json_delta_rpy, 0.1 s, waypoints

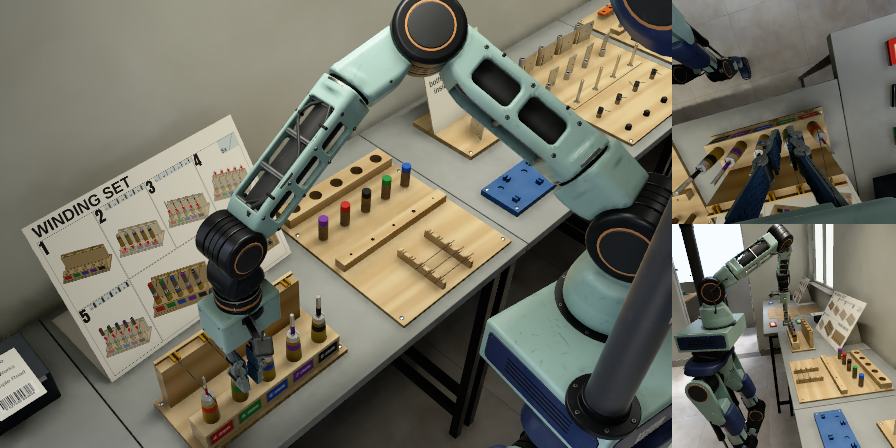R 284 444 130, 0 0 -100, -17 99 0, 12. Base. Camera -303 677 1049, 60 -39 -70, -54 -84 1

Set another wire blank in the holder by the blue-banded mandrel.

{"arm": {"position": {"x": -4.1, "y": -21.7, "z": 21.4}, "rotation": {"roll": -0.1, "pitch": 0.0, "yaw": -4.6}}, "base": {"forward": -0.1, "left": 0.1, "turn_left": 0.0}}
